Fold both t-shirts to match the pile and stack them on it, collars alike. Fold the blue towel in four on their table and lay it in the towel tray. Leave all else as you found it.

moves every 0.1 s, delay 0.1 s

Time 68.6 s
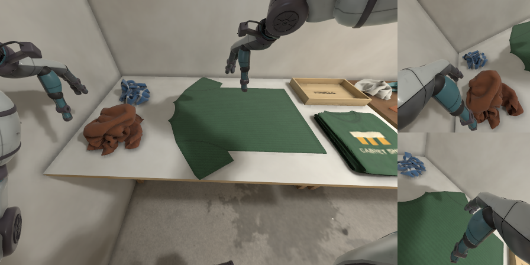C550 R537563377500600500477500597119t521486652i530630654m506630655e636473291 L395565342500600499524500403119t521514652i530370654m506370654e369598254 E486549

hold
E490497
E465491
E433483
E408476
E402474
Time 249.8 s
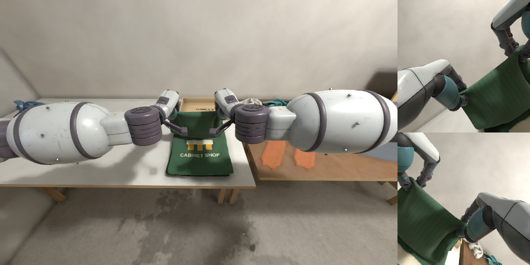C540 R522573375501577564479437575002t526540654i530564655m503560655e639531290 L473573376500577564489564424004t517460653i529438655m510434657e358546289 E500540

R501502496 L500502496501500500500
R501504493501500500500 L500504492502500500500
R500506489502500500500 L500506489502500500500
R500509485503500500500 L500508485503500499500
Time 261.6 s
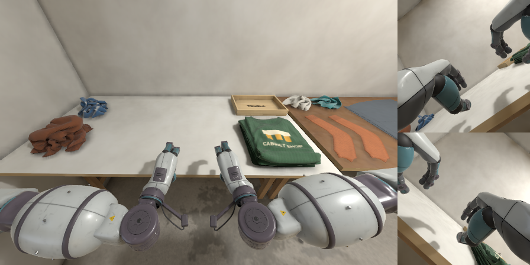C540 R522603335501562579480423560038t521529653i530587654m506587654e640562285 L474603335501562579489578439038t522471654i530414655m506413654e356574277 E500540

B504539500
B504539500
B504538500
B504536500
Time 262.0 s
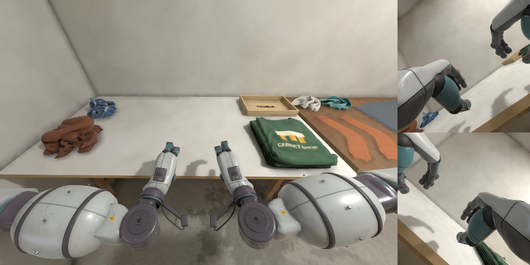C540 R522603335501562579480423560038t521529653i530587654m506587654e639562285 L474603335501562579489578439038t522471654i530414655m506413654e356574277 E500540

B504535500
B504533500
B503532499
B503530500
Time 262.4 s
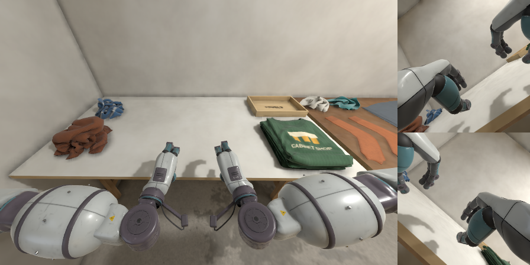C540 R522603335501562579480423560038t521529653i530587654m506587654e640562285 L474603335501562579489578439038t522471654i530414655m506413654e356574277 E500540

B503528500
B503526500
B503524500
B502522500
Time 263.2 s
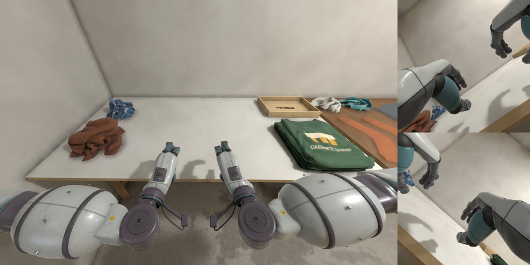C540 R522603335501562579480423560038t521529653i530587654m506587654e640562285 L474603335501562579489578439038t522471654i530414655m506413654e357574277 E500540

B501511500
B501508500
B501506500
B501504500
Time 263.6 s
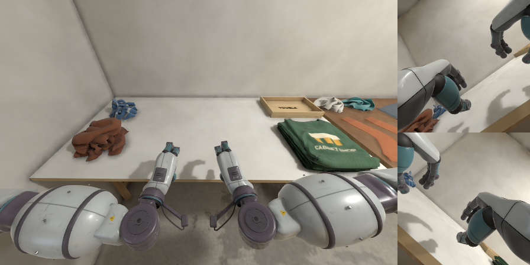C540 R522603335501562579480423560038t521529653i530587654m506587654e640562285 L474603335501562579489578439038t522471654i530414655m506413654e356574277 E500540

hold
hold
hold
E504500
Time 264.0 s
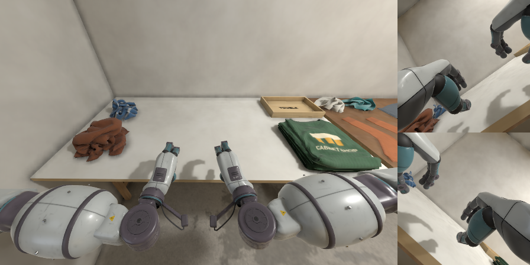C540 R522603335501562579480423560038t521529653i530587654m506587654e639562285 L474603335501562579489578439038t522471654i530414655m506413654e356574277 E500540

E523500
E554500
E587500
E609500
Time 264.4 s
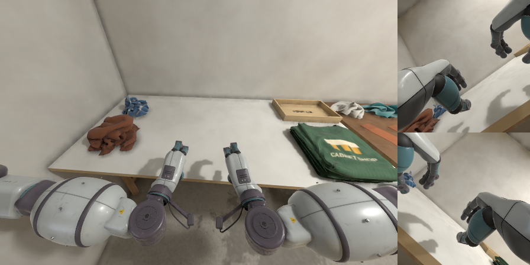C540 R535603331510562578487423562038t521529653i530587654m506587654e645562269 L487603337510562578482578440038t522471654i530414655m506413654e363574293 E507540

E610500
E591500
E558500
hold
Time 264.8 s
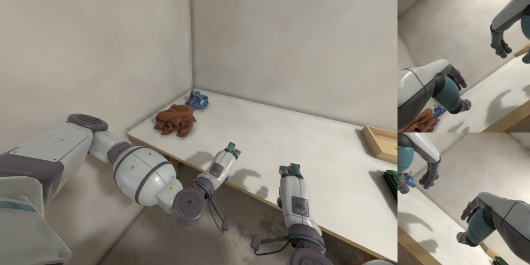C540 R577603305543562566516423562038t521529653i530587654m506587654e649562200 L537603331543562566458578454038t522471654i530414655m506413654e406574346 E533540

hold
hold
hold
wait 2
R502498503499499501500t500497500i500502501m500503501 L502498503499500500500t500501500i500498500m500499500
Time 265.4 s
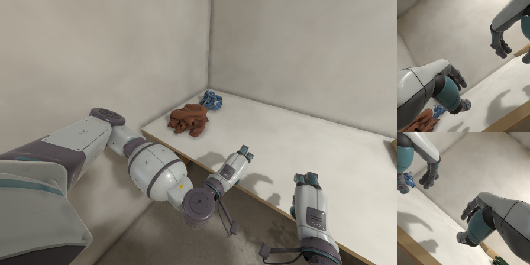C540 R580603302546562564518423561038t521529653i530587654m506587654e648562194 L541603330546562564456578456038t522471654i530414655m506413654e411574350 E535540

R505495507498498503500t500494500i500506501m500506501 L504495507497500501500t500505500i500495500m500495500
R511489511497497506500t500491500i500509500m500509500 L508490513494500502500t500508500i500491500m500492500
R517484515496496509500t500489500i500510500m500511500e507472480 L510484518492501503500t500511500i500490500m500490500
R523480518495494511500t500490500i500510500m500510500e508463471 L513479524490501504500t500511500i500489500m500489500e497471508
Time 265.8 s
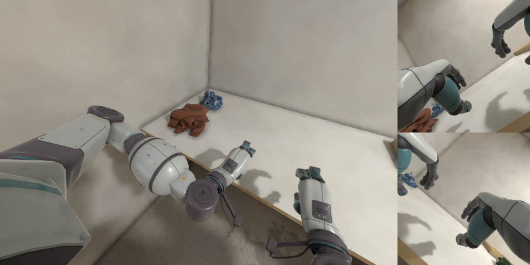C540 R583601305540566563521426564052t521522653i530594655m506594655e649558192 L543601334545566561455575452050t522477654i530407655m506407654e411572351 E535540

R527478519493493513500e506461466 L514477527488500504500e498468509
R529476517492494512500e504463469 L515476528487498504500e504471508
R530476516491496510500e502465476 L514476529488496505500e509474508
R533476514490498507500e501467481 L514476530488493507500e516475510
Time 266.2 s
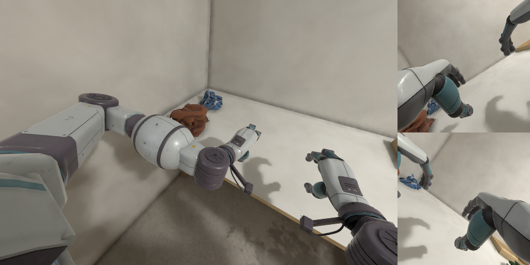C540 R595591313523579557527438574068t521514653i530603655m506602655e652540179 L549591346538579548451561438068t521486654i530398655m506398654e412558355 E535540

R536476511489499505500e500469482 L514476531488492507500e519474510
R540475508489500504500e499469482 L513476531488491507500
R542476505490500504500e498472482 L511477531488491507500
R544477501490500504500 L510478530488491507500
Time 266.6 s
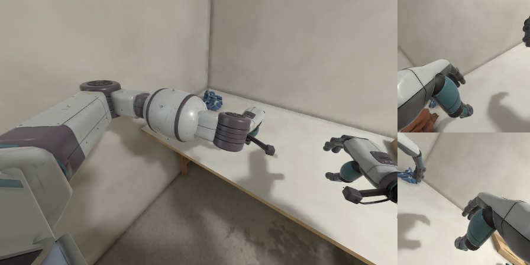C540 R608583316518587546530451582068t521514653i530603655m506603655e651530173 L553583357526589538454546424068t521486654i530398655m506398654e418550358 E535540

R545479498490500504500 L509479530489491507500
R546480496490500504500 L508480529490492507500
R545482495491500504500e496481485 L507481528491492506500
R542484493492500503500 L506484525491493505500
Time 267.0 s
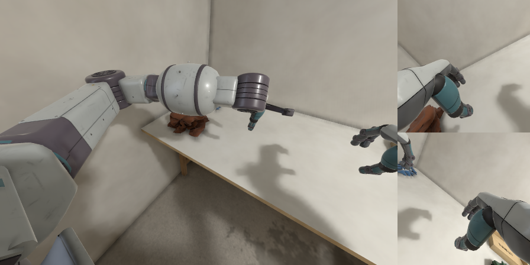C540 R629574315512594532532466588069t521514653i530603655m506603655e650520164 L556574370512596524461527412068t521486654i530398655m506398654e428541361 E535540

R535486493493500503500 L504487521493494504500
R525491494495500502500 L503491515495496503500e509490502
R515494497497500501500 L502494510497498502500
R507498498 L500497505499499501500
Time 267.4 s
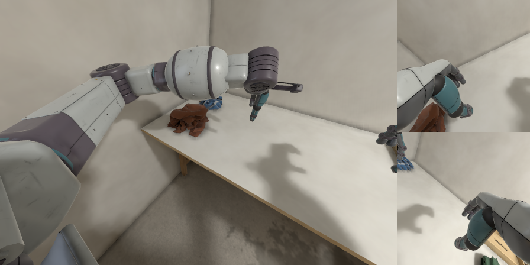C540 R639570312509596525533473591069t521514653i530603655m506603655e649517161 L558570376507598516466518408068t521486654i530398655m506398654e431538361 E535540

hold
hold
R500500500
hold
Le503513499
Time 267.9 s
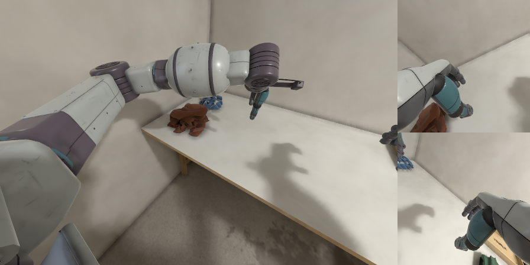C540 R641569312509596525533474591069t521514653i530603655m506603655e649517161 L558569376506598516466517408068t521486654i530398655m506398654e432537361 E535540

L501500500e506526499
Le509534498
Le508533498
Le510533496
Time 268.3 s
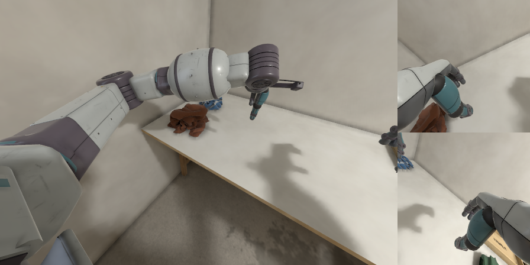C540 R641570312509597525533474591069t521514653i530603655m506603655e649517161 L558570376506599516466517408068t521486654i530398655m506398654e435549361 E535540

Le511535495
Le512534494
Le512533494
Le514532493
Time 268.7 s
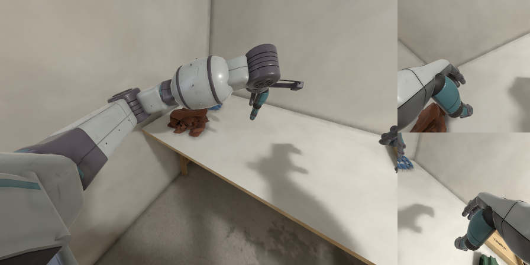C540 R641570312509596525533474591069t521514653i530603655m506603655e649517161 L558570377506599516466517408068t521486654i530398655m506398654e439563358 E535540

Le515533491
Le516533490
L500500500e517532489
Le519532488
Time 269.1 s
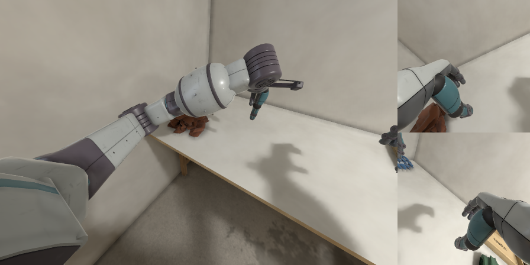C540 R641570312509596525533474591069t521514653i530603655m506603655e649517161 L558570377507599516466517408068t521486654i530398655m506398654e443573356 E535540

Le519529488
hold
hold
hold
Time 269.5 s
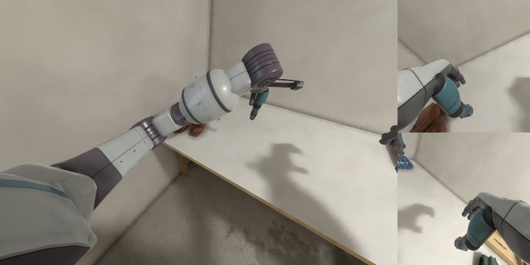C540 R641570312509597525533474591069t521514653i530603655m506603655e649517161 L558570377506599516466517408068t521486654i530398655m506398654e450584351 E535540

hold
hold
L496501502
L490501505499499500500
L480501510499498500500
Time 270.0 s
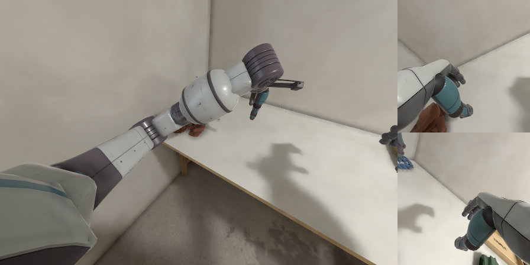C540 R641570312509596525533474591069t521514653i530603655m506603655e649517161 L556570377506598516466517408068t521486654i530398655m506398654e448584351 E535540

L472502514498498500500
L464502518497498501500
L459503521497497501500
L457503522497496501500
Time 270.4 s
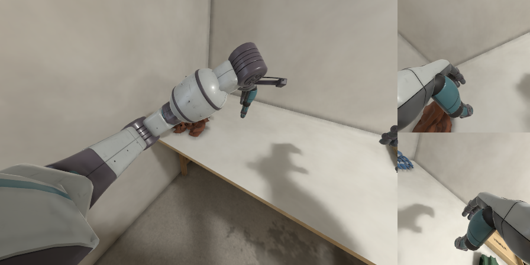C540 R641570312509596525533474591069t521514653i530603655m506603655e649517161 L544571383505599513469514406068t522486654i530398655m506398654e436585351 E535540

L458503522497497501500
L458503521497497501500
L458503522497497501500
L457504522497497501500e463493494
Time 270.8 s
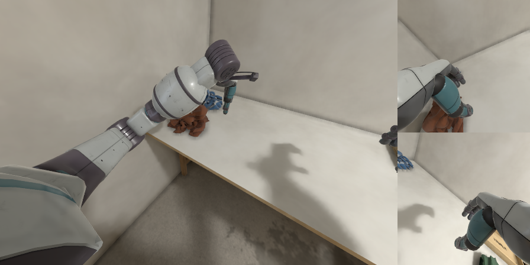C540 R641570312509596525533474591069t521514653i530603655m506603655e649517161 L527572391503600509473510404068t522486654i530398655m506398654e421584349 E535540

L457503522497497501500e463491493
L457503521497497501500e464491492
L458503521497496501500
L458504521497496501500
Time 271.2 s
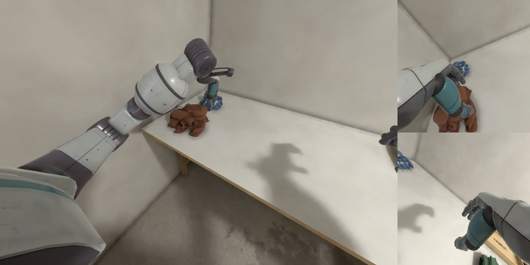C540 R641570312509596525533474591069t521514653i530603655m506603655e649517161 L509574400502600505477505403068t522486654i530398655m506398654e407581345 E535540

L458503521497497501500
L461502519498498501500
L467502517498498501500
L477502512
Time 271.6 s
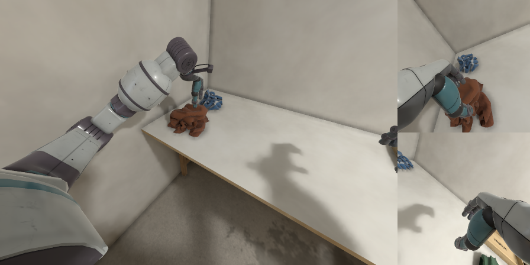C540 R641570312509596525533474591069t521514653i530603655m506603655e649517161 L493575408501600501481501402068t522486654i530398655m506398654e395578342 E535540

L486501507499498501500
L494501503
L498500502
hold
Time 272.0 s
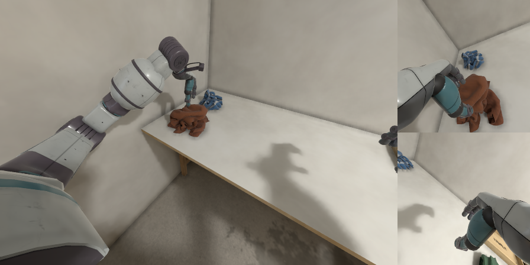C540 R641570312509596525533474591069t521514653i530603655m506603655e649517161 L487575411500600500483500402068t522486654i530398655m506398654e393577341 E535540

hold
L501502497500501500500
L503506494501503499500
L505512489501505499500
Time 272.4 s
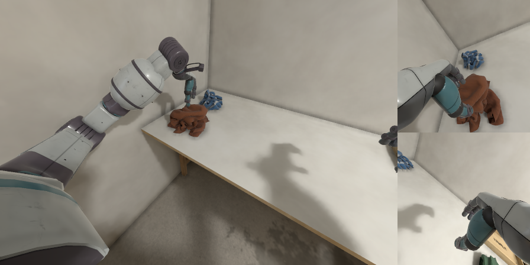C540 R641570312509596525533474591069t521514653i530603655m506603655e649517161 L487576410500600500482500402068t522486654i530398655m506398654e393578341 E535540

L506517485501506499500e489504492
L508521482502507499500e485504490
L508525481502508499500
L508527482502509499500
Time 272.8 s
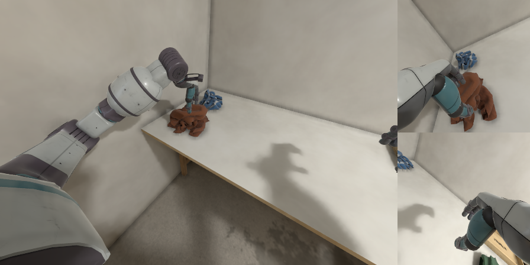C540 R641570312509596525533474591069t521514653i530603655m506603655e649517161 L491584403501600503471503404068t522486654i530398655m506398654e386580336 E535540

L507527484502510499500
L506529486501510499500
L504531488501509499500
L503532491501507499500
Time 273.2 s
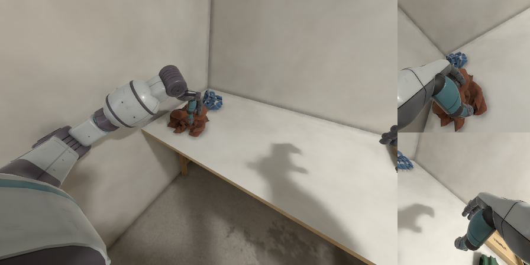C540 R641570312509596525533474591069t521514653i530603655m506603655e649517161 L493596397502600505459506409068t522486654i530398655m506398654e380583331 E535540

L502532494501505499500
L501532496
L501532497
L501531497
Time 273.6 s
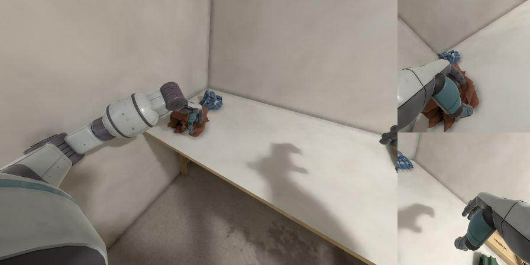C540 R641570312509596525533474591069t521514653i530603655m506603655e649517161 L494609395503600506454507411068t522486654i530398655m506398654e377586326 E535540

L500528498
L500520499
L500512499
L500506500
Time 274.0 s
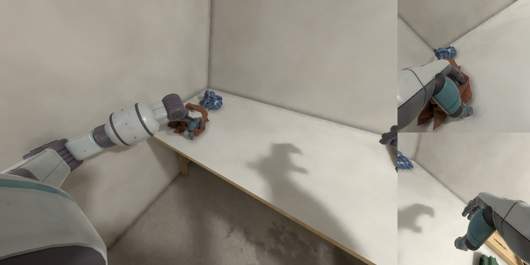C540 R641570312509596525533474591069t521514653i530603655m506603655e649517161 L494617395503600506455507411068t522486654i530398655m506398654e376589324 E535540

L500504500
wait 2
Lt500497499i500501499m500501500
Lt500493500i500504500m500505500
Li500505500
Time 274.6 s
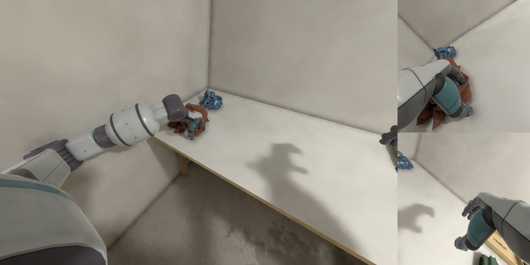C540 R641570312509596525533474591069t521514653i530603655m506603655e649517161 L494618395503600506455507411067t521486653i530398654m506398654e377589324 E535540

Lt500494500i500505500m500505500
Li500505500m500505500
Lt500496500i500505500m500505500
Lt500496500i500505500m500505500
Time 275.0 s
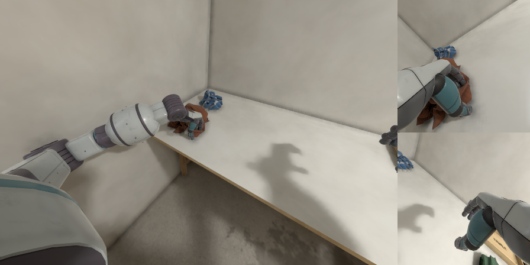C540 R641570312509596525533474591069t521514653i530603655m506603655e649517161 L494618395503600506455506411058t521482653i530404655m506404654e377589324 E535540

Lt500495500i500505500m500505500
Li500505500m500505500
Lt500495500i500505500m500505500
Lt500495500i500505500m500505500
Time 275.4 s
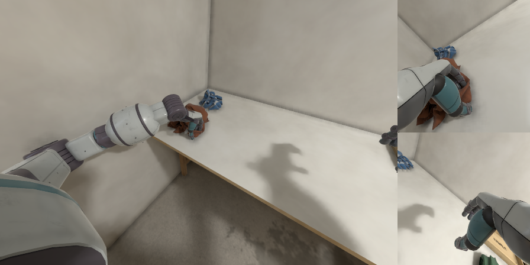C540 R641570312509596525533474591069t521514653i530603655m506603655e649517161 L494618395503600506455507411052t521481653i530409655m506409654e377589324 E535540

Lt500494500i500505500m500505500
Lt500494500i500505500m500505500
Lt500493500i500506500m500505500
Lt500493500i500506500m500505500
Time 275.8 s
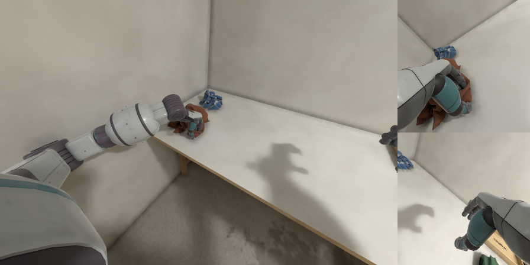C540 R641570312509596525533474591069t521514653i530603655m506603655e649517161 L494618395503600506455507411043t521478654i530415655m506415655e377589324 E535540

Lt500493500i500506500m500505500
Lt500493500i500506500m500505500
Lt500492500i500506500m500505500
Lt500492499i500507499m500506499
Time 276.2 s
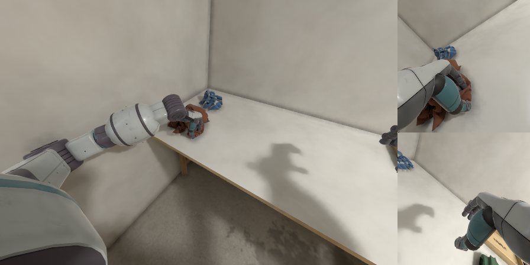C540 R641570312509596525533474591069t521514653i530603655m506603655e649517161 L494618395503600506455507411031t521472654i530421655m506421655e377589324 E535540

Lt500492499i500507499m500506499
Lt500493500i500507500m500505500
Lt500494500i500505500m500504500
Lt500494500i500506500m500504500
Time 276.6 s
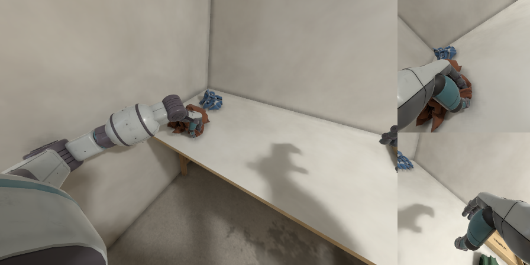C540 R641570312509596525533474591069t521514653i530603655m506603655e649517161 L494618395504600506455507411017t521464654i530428655m506426654e376589324 E535540

Lt500493499i500508499m500505500
Lt500493499m500505500
Lt501493500i500502499m500505500
Li500501499m500506500
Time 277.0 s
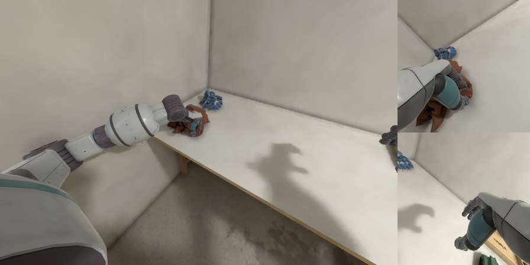C540 R641570312509596525533474591069t521514653i530603655m506603655e649517161 L494618395504600507455508411008t520459654i530432656m506431655e376589324 E535540

Lt501499499m500506499
Lt501491497i500508498m500503498
Lt502478492i499516494m500506496
Lt504466487i499524490m500510494
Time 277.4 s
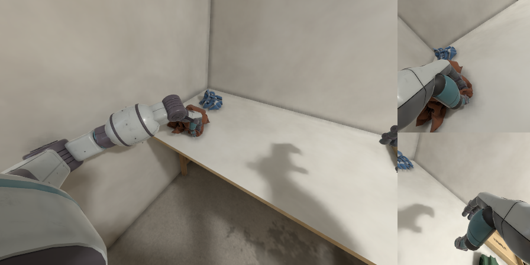C540 R641570312509596525533474591069t521514653i530603655m506603655e649517161 L494618395504600507455508411005t521458654i530432655m506434655e376589324 E535540

Lt505463485i498525489m501511495
Lm501511495
hold
L500504501t505464484i499525488
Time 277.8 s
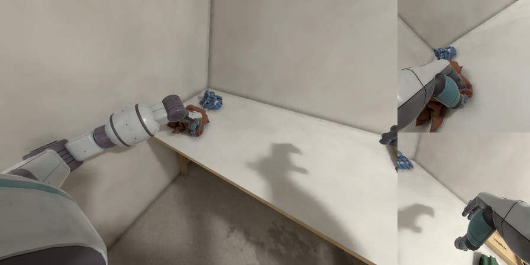C540 R641570312509596525533474591069t521514653i530603655m506603655e649517161 L494618395504600507455507411001t521456653i530434655m506435654e376589324 E535540

L501504501t504463484
L501503501
hold
L501504502i499526488m501510495
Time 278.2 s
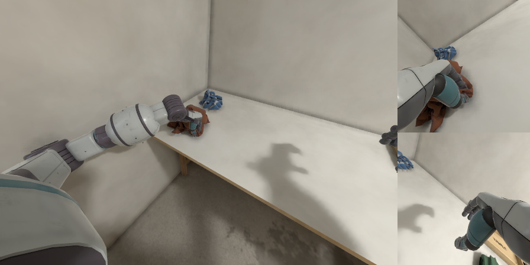C540 R641570312509596525533474591069t521514653i530603655m506603655e649517161 L494618395504600506455507411001t521456653i529434655m506436653e377589324 E535540

hold
L501503502
hold
hold
